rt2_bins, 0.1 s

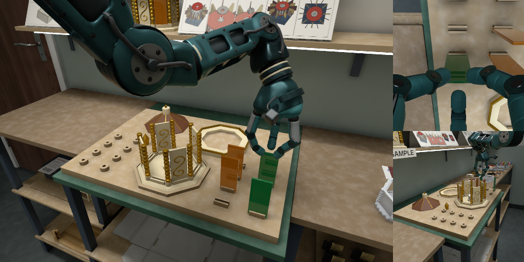R 306 -401 935, 1 1 -100, 80 60 1, 22, tips 0 -19 152, 17 10 152, -17 10 152. Base. Camera -156 -240 1242, 87 1 -49, 0 -100 -1

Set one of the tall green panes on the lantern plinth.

0 128 128 123 128 128 128 217 128 128 128 128 128 128 128 128 128 128 128 128
